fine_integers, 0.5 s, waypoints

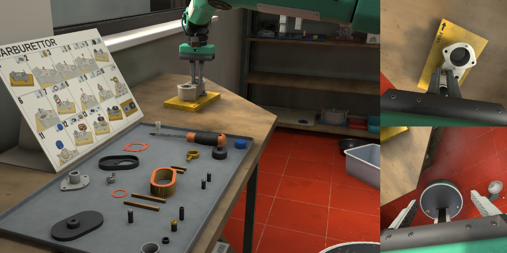R 487 -118 259, 0 0 -100, 0 -100 0, 110. L 717 93 83, -1 0 -100, 93 36 0, 14. Base. Camera -62 1171 404, 56 -75 -34, -80 -60 1
48707,-11810,25882,31414,-15,-36,11000,71747,9332,8263,-17681,-25881,10,1384,0,0,0

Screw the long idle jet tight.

48721,-11788,25874,31404,-14,-31,11000,71796,9372,8258,-17696,-25887,-105,0,-6,2,0
